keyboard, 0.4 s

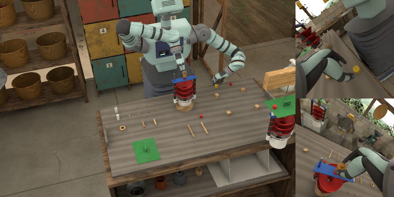R 128 1027 1543, 26 97 -1, -3 0 -100, 12, tips 13 22 104, 13 55 105, 5 38 54. L 356 1244 1704, -6 97 25, 97 1 23, 22, tips 13 -15 104, 12 -64 105, 6 -36 62. Base. Camera 1306, -5 62 79, 100 8 0

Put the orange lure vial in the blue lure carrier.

R> f3 w1 x12
